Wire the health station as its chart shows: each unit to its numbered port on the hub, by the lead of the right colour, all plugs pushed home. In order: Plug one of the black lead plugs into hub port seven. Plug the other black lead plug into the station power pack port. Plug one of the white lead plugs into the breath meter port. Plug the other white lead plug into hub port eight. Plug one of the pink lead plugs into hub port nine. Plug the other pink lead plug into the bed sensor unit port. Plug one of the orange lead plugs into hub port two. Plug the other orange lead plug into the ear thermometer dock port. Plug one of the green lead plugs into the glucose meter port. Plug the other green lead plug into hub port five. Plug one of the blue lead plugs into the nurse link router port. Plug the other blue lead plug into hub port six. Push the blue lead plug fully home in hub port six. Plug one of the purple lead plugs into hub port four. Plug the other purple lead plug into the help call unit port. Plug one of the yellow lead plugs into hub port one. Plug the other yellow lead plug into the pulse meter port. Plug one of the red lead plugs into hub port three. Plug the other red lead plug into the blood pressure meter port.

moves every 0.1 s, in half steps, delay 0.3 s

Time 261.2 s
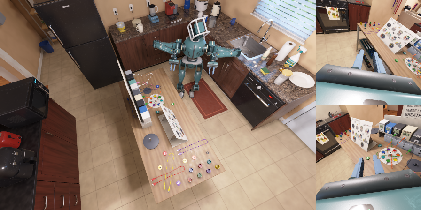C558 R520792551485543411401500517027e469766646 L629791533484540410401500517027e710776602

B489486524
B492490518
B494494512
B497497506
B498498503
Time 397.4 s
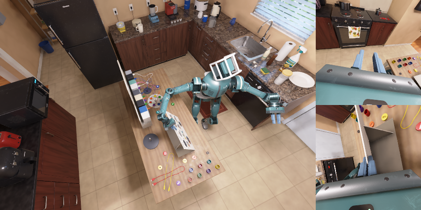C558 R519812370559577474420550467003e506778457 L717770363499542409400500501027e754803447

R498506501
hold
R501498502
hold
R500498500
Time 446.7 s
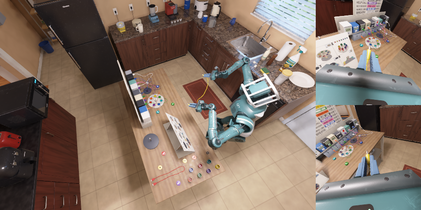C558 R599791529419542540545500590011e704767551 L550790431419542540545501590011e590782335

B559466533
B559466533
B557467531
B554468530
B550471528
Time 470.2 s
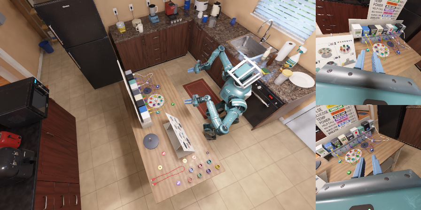C558 R571790548411540520522500597021e675765591 L545790441412542521523500597021e606780356

B470530436
B472527441
B475524448
B478520456
B482517463
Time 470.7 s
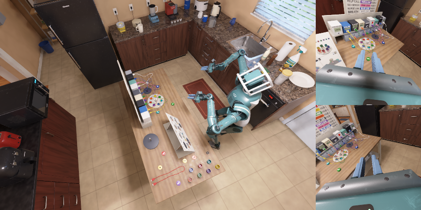C558 R609790553420541544548500588021e720765568 L556790456420542544548500588021e592780359

B486513472
B490509481
B494505489
B498502495
B497502498
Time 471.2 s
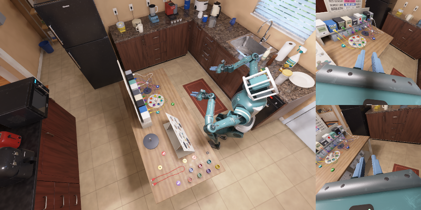C558 R631790551427540555560500580021e739765552 L564790463428542555560500580021e586780361

B494504496
B489506493
B485509490
B481512487
B477514485
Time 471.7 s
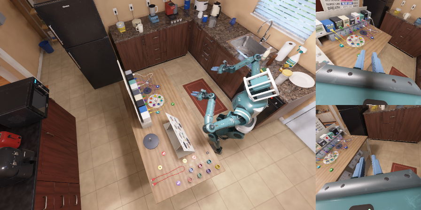C558 R634790549428541556562500579021e743765548 L566790463429542556562500578021e586780360

B474516483
B471518480
B467521478
B463523476
B461524474
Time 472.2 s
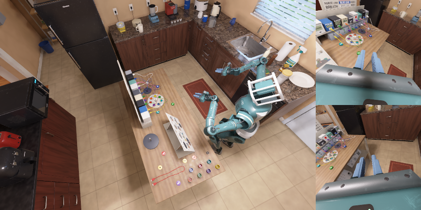C558 R646790539431541560566500575021e756765531 L573790457432542560566500575021e588780353

B458526471
B455529469
B453530468
B450532466
B448533465
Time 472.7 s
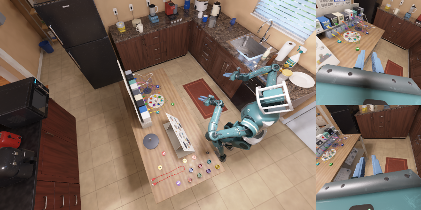C558 R666790521438541567573500568021e775765500 L585790447439542567574500568021e589780340

B446535463
B444536462
B443537461
B441538460
B440539459
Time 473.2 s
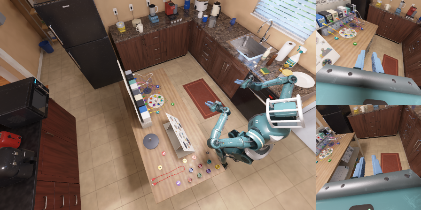C558 R689790492447540575582500557021e795765456 L599790430448542574582500557021e588780324

B440539459
B440539459
B438540458
B438540457
B438540458
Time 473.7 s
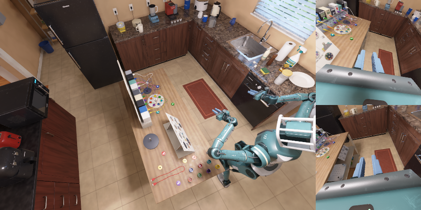C558 R711790456460540582590500544021e810765403 L612790408460542582590500544021e585780305

B438540458
B440539459
B440539459
B442538461
B443537461
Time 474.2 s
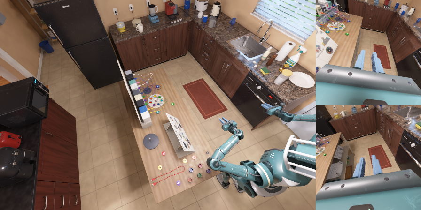C558 R728790415474540588596500529021e816765346 L622790384474542587596500528021e579780286

B444536462
B445535462
B447534464
B450532466
B452531468
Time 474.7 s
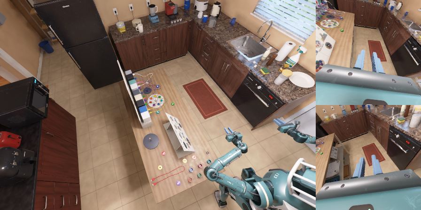C558 R737790374487540591599500514021e814765294 L628790360488542590599500513021e570780271

B455529469
B457527471
B460525473
B463523475
B466521477
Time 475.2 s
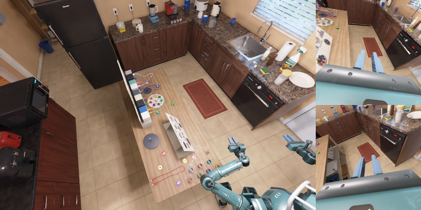C558 R739790340499540591600500501021e806765252 L630790340499542591600500501021e561780259

B470518480
B474516482
B477514484
B481512487
B485510490
